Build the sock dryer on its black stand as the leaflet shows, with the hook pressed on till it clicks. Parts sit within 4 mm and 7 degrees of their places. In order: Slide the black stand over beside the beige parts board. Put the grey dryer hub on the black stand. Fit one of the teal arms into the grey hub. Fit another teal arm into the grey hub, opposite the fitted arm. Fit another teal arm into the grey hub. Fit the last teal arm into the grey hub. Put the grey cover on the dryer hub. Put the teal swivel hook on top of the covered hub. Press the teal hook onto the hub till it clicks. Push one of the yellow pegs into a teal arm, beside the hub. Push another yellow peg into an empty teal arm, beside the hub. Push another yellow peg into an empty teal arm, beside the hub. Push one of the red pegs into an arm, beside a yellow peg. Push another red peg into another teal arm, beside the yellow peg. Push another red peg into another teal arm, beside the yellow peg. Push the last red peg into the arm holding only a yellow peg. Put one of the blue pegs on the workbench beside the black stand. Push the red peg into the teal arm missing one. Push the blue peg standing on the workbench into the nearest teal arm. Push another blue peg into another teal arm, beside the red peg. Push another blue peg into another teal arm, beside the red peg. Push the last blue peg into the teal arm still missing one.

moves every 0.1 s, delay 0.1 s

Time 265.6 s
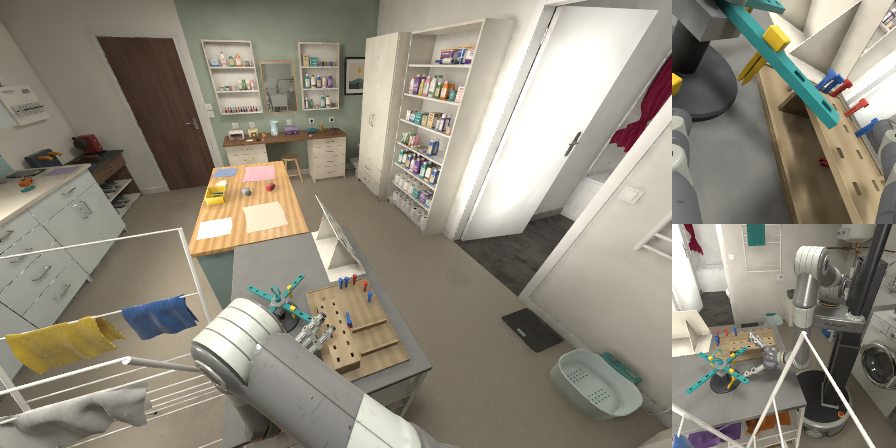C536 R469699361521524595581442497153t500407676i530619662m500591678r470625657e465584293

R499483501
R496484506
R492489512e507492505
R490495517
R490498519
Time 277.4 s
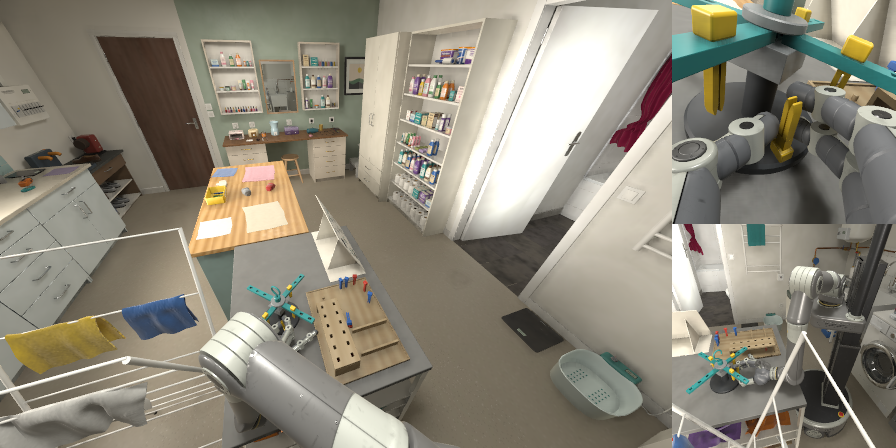C536 R449707370511518598598479493003t500484676i530509678m500511679r470625657e461598296

Rt500507496i500496497m500493496r500496504
Rt500512494i500493495m500489494r500493506
Rt500513495i500491496m500489496r500491507
R500499500r500491507
R500497500r500494504
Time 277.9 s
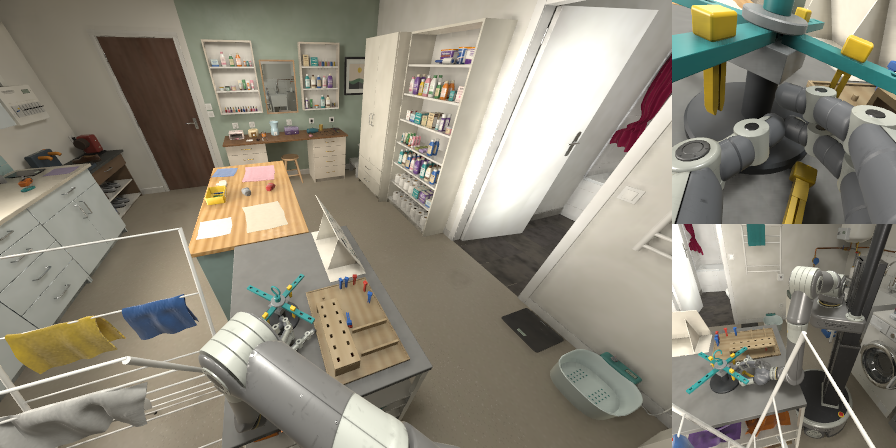C536 R449707370511518598598479493000t500490674i530499673m500508677r470612668e461598296

R501496500r500497502
Ri500499500
R500499500t500510495i500499500m500488495r500502499
Rt500505498i500503502m500492497r500498501
Rt500498500i500507503m500497499
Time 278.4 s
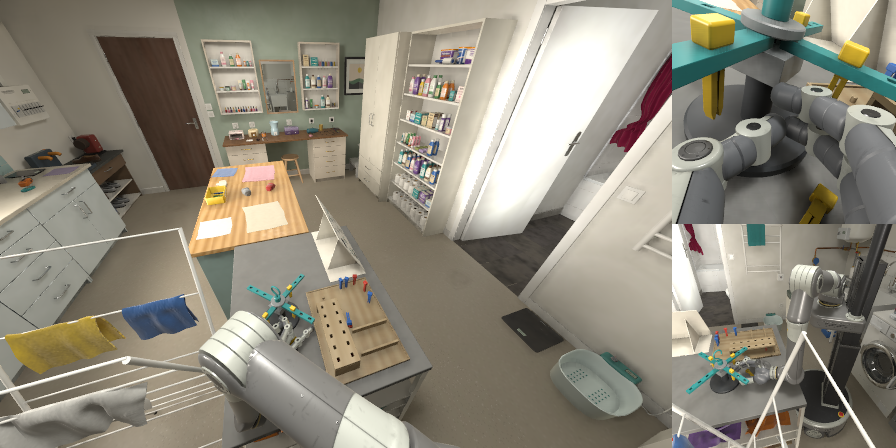C536 R449706370511518598598479493000t500490674i530499674m500508678r470606672e461597296

Ri500507503m500498499r500503498
R500499494t500498500i500505502m500499499r500506496
R499499483t500498501i500505502m500502500r500511492
R497498473t500497501i500507502m500504501r500514490
R496498469m500505501r500515488e494498486
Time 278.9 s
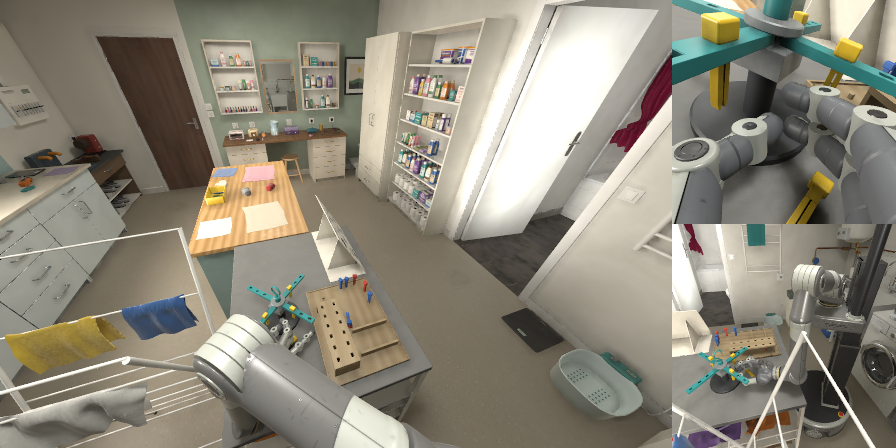C536 R449706363510518598598479493000t500486675i530508678m500510678r470615665e460596292

R499498472500502500500m500503500e496497489
R503498479499503500500i500502500e498495492
R511495490495508501500t500500501e508486507
R523492504489518502500
R528492512483523504500
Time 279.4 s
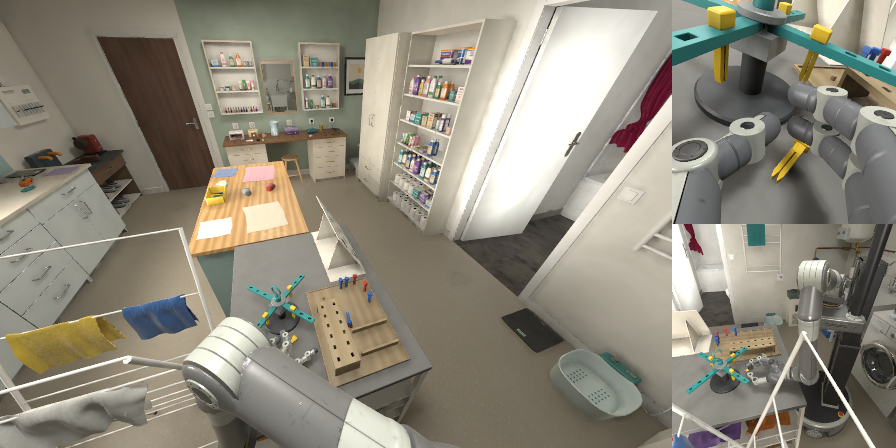C536 R454704355524526593596480481005t500485676i530512678m500513678r470625657e463590294

R525493512480524508500
R518495509482522510500
R511498507486516509500
R505499505489511508500
R501499505491508508500
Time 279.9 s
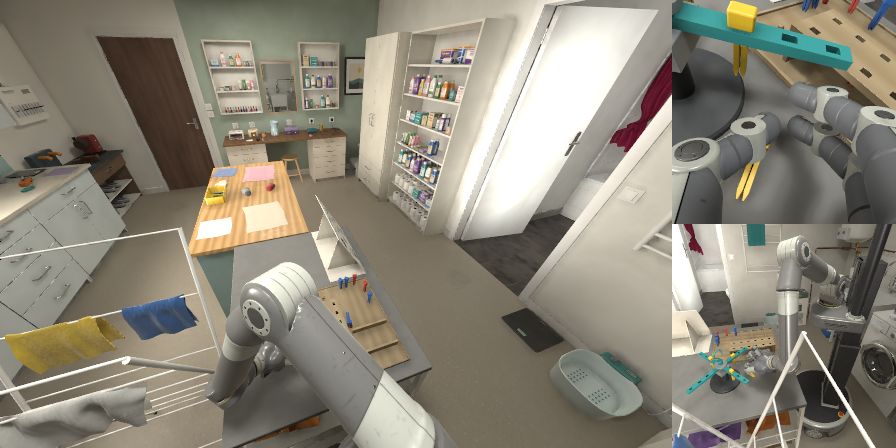C536 R463702358546556569588484454005t500485676i530512678m500513678r470625657e480578310

R498500506491508509500
R495501507490510512500e528493521
R494503507490509513500e528496521
R496505506493507510500e520499516
R497508504496504506500
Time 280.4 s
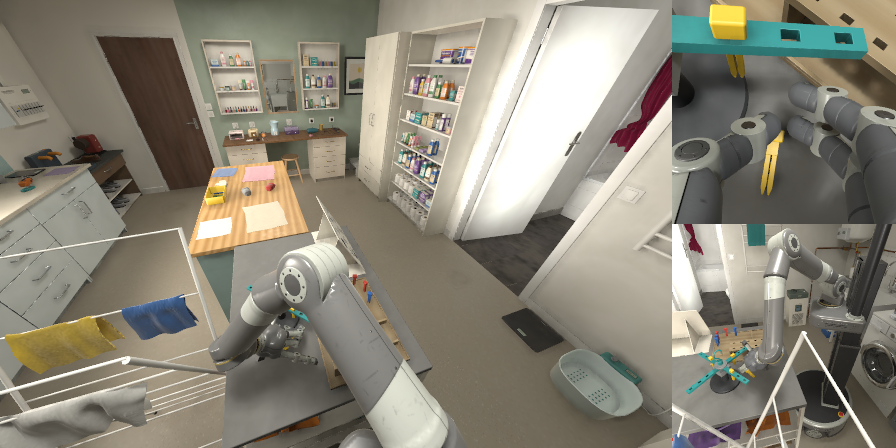C536 R460704361542575551582493443005t500485676i530512678m500513678r470625657e492575319

R498511501
R499510500499500501500
hold
hold
R501500500
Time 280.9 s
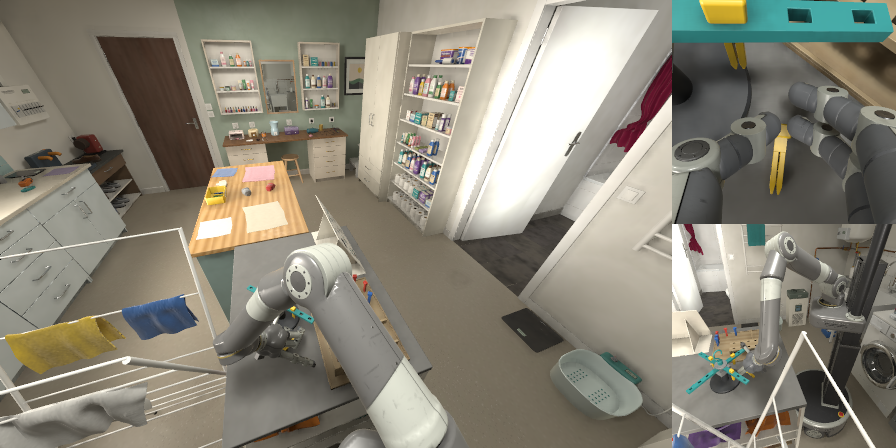C536 R460708361541577549581494442005t500485676i530512678m500513678r470625657e493578321

hold
R500502500
R500505500
R500508500
R501508500
R501505500
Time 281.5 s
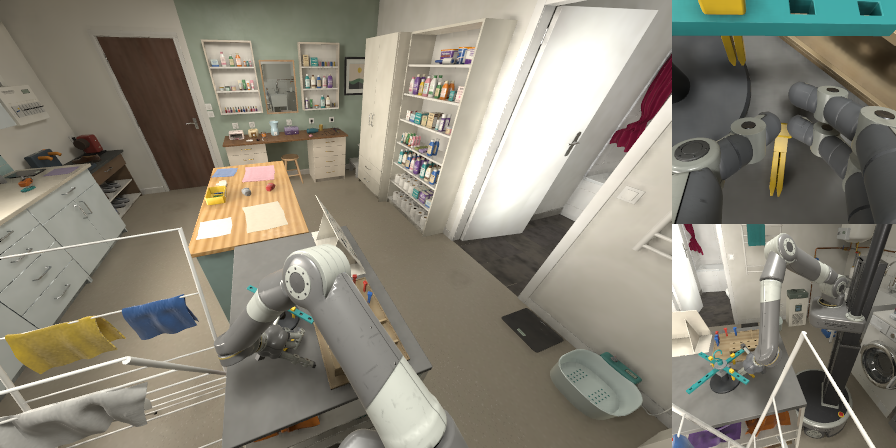C536 R460711361541577549581494442005t500485676i530512678m500513678r470625657e492580322

Rt500500499
Rm500499500
hold
hold
R500502492499500501500
R499501484498499501500
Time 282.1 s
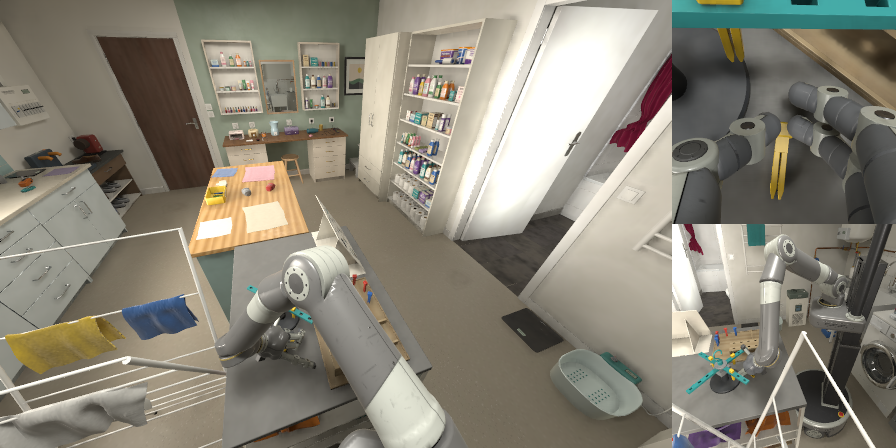C536 R460711360541577549581494442005t500485676i530512678m500513678r470625657e492580321

R499501479497499501500
R499501478497499502500
R499501478497499502500
R500501478497500502500t500501501e504497501
R499501478497500502500
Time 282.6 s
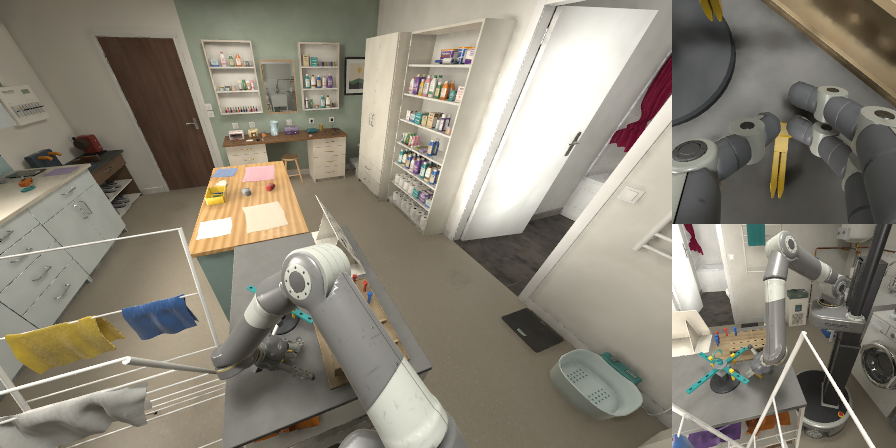C536 R459711350538580547582494443005t500485676i530512678m500512678r470625657e493577320

R500501478497499501500
R499501477496499501500t500501500
R499501477496500502500m500499501
R500502479497500502500
R500502478497499502500
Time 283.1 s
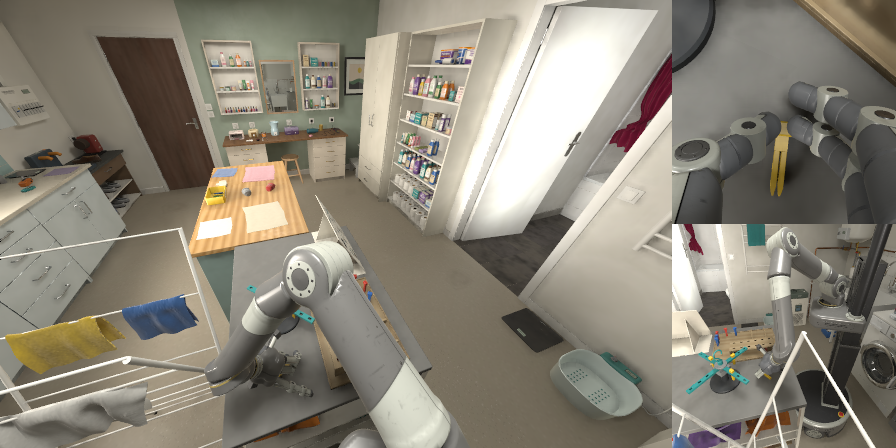C536 R459711338535583543583494444004t500485676i530512678m500512678r470625657e493574319

R499502478496499501500t500501499
R499502479496500501500e502500502
R500502484497500501500e502501502
R501500489498500501500m500501500e502499501
R500492494e505494498
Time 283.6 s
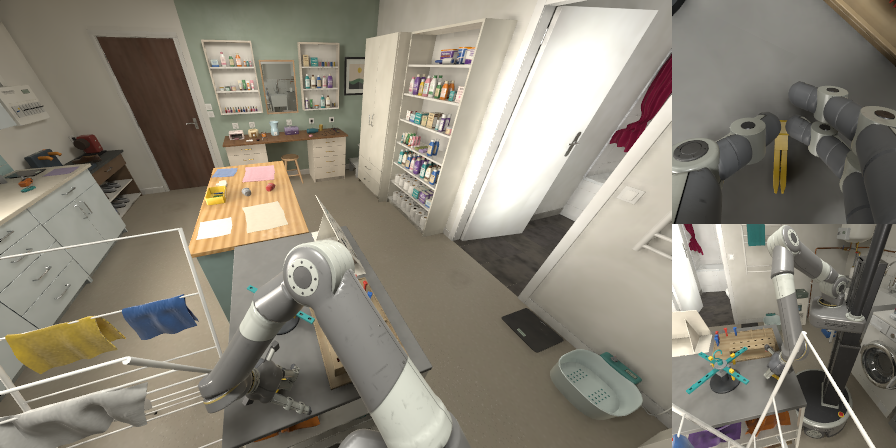C536 R458711328532586539584493446003t500485676i530512678m500512679r470625657e494573319

R500484498e508488496
R501483500m500500499
R500487500
R500494500t500499500
R500498500
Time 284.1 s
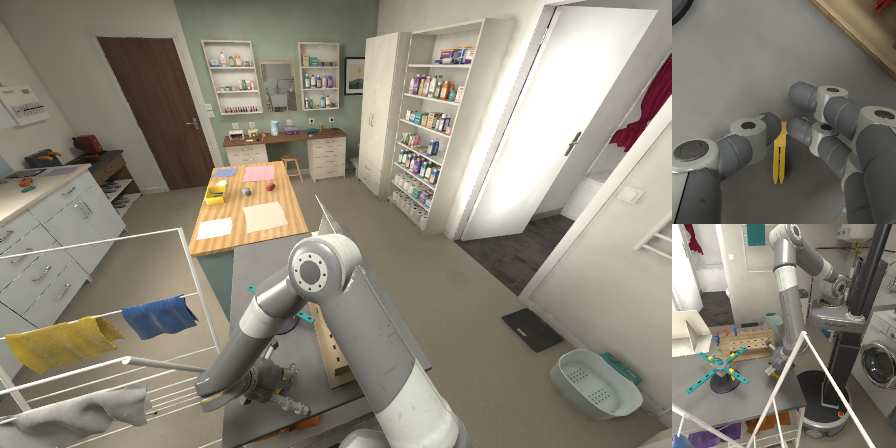C536 R458704327532587538584493446004t500486676i530512678m500512678r470625657e497568317

hold
hold
Rt500497502i500506502m500504502
Rt500478507i500529507m500523506
Rt500450508i500574500m500550507
Rt500437501i500596481m500566500
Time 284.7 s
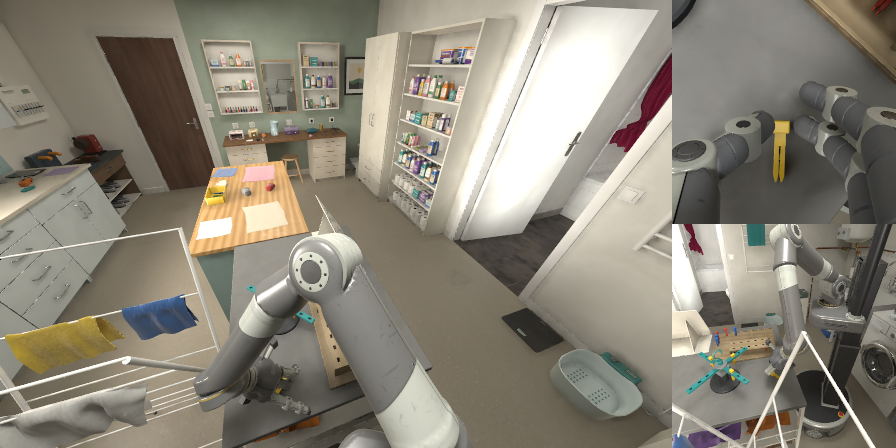C536 R458704327532587538584493446047t500465683i530544686m500535684r470625657e497568317

Rt500445494i500578473m500555493
Rt500465492m500532492
Rt500479493i500517487
Rt500489496
Rt500495498i500503497
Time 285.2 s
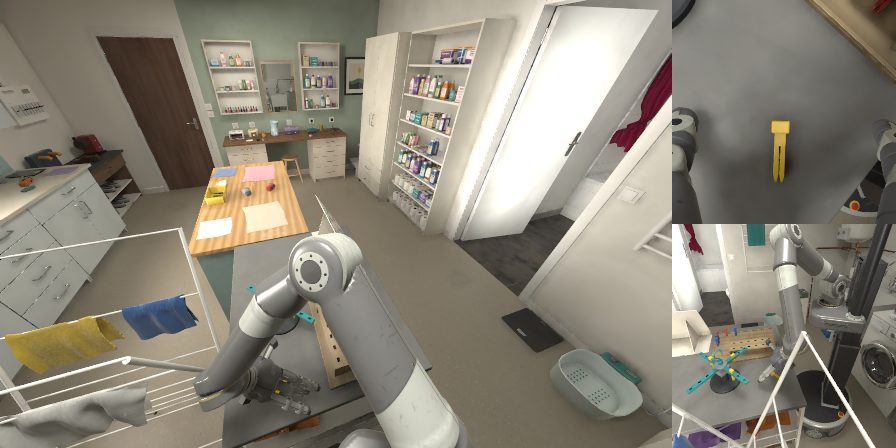C536 R458704327532587538584493446153t500409676i530623658m500590678r470625657e497568317

R500497500499500501500t500507499i500502499m500491500
R500491500497500502500t500512500m500488500
R501488501495500504500t500511500m500489500
R501489501492500506500t500510500m500489500
R501491502490500506500t500508500m500489500
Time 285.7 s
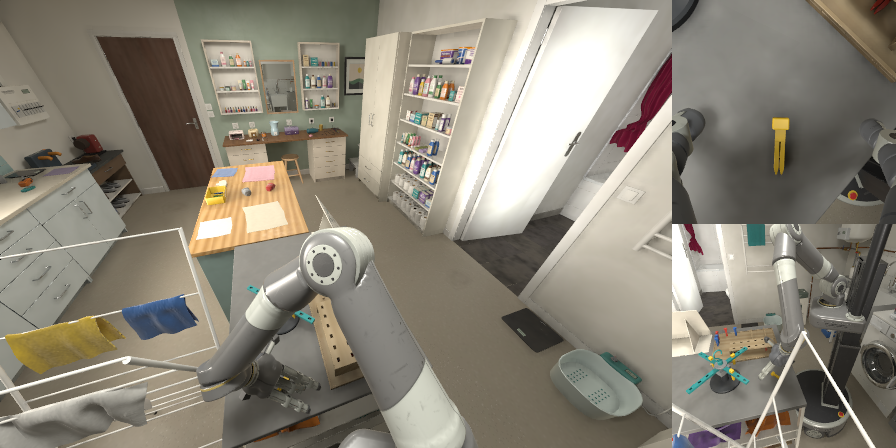C536 R458700327527591532584494446132t500421676i530625657m500576678r470625657e505564318

R501491502490500506500t500507500m500489500
R501491501490500507500t500506499m500489499
R501491501490501507500t500506499m500489500
R501492502489501507500t500507499m500488500
R501492502489500506500t500508500m500487500
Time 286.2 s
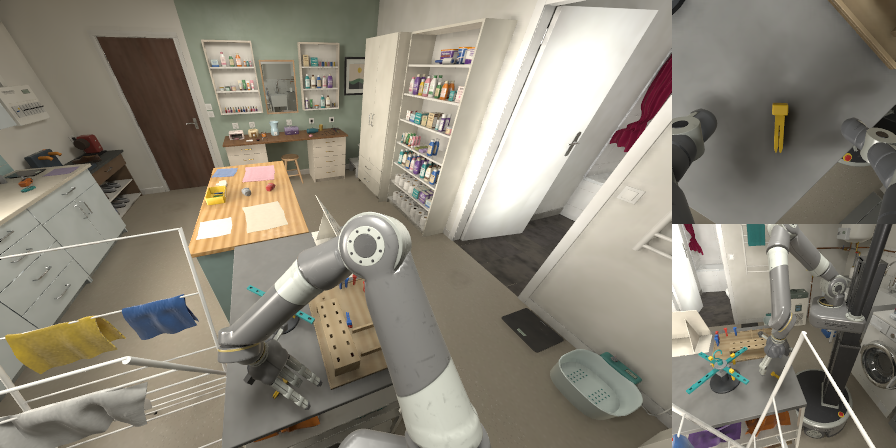C536 R458695328515598513584494447104t500431676i530625657m500558678r470625657e521561323

R502494501490500506500t500509500m500488499
R501498500492500505500t500509500m500488493
R501502500492501505500t500510500m500488487
R500506501491501506500t500510500m500487484e523515516
R501508501490500507500t500510500m500489489
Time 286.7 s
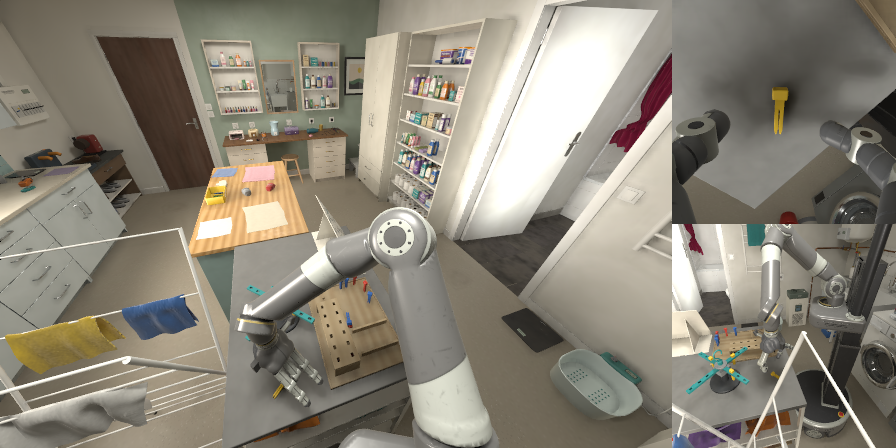C536 R458695328504600495585494447066t500445676i530625657m500534663r470625657e533565329

R502508501490500507500t500510497m500490495
R501508500490501506500t500512490m500492499
R501509500489501506500t500512486
R501508501490500506500t500512485e524528517
R501507500492500505500t500510490e527534518
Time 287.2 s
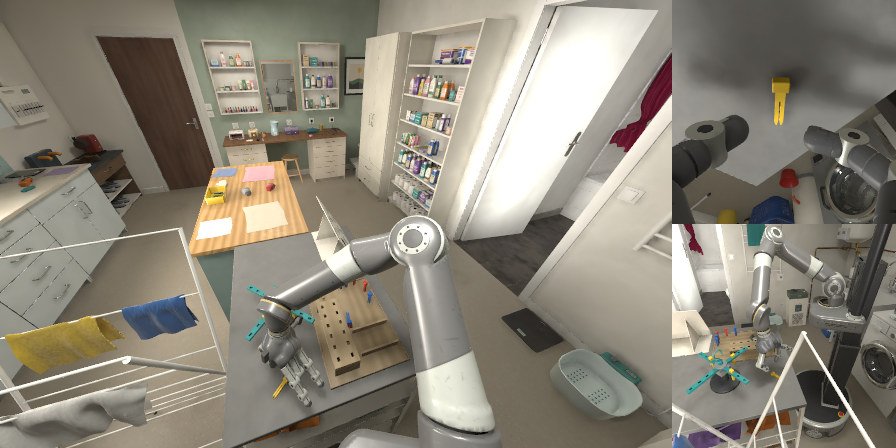C536 R458699327492597476585494448038t500464660i530625657m500525660r470625657e545577338

R501506499494500504500t500508495e531546520
R501507500495500504500t500506499e532553518
R500512501496501503500t500505501e521545513
R500515500t500501501e510530508
R500515499499500501500t500503501e502517504
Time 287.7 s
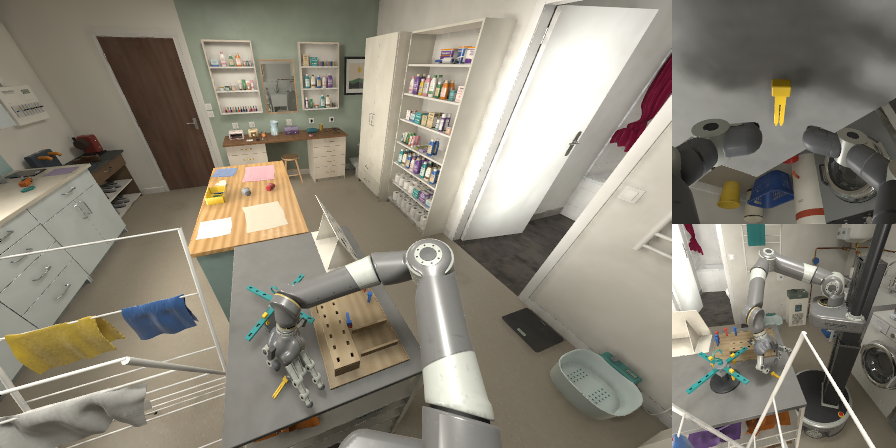C536 R458705327488594469585494448031t500471658i530625657m500525660r470625657e558600346

R500512500t500502500e499508502
Re499504501
R500501500
hold
hold
hold
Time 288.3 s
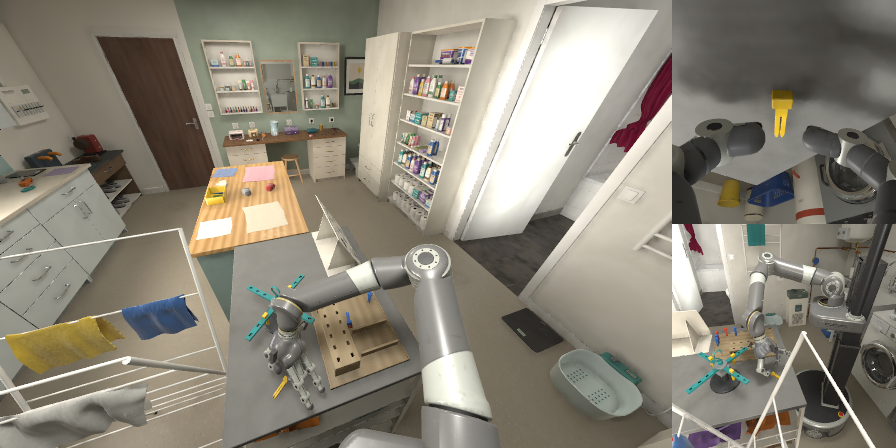C536 R459708327487594469585495448029t500473658i530625657m500525660r470625657e558603347

R500508499
R500516499
R500518499
R500516500
R500513500
